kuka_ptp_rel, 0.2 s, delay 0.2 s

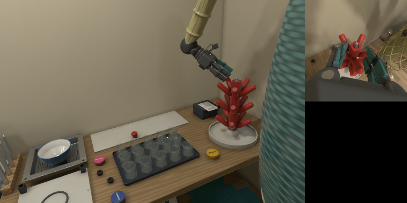R joints 133 16 -5 104 -34 -80 -8, 546 -451 353, -75 -29 -60, -33 94 -4, 54. Torso joints 818. Camera 72 430 673, 70 -58 -42, -67 -74 -9

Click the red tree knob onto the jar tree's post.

PTP_REL {A1 -1.35, A2 -1.51, A3 1.17, A4 -4.06, A5 4.94, A6 0.48, A7 5.88}
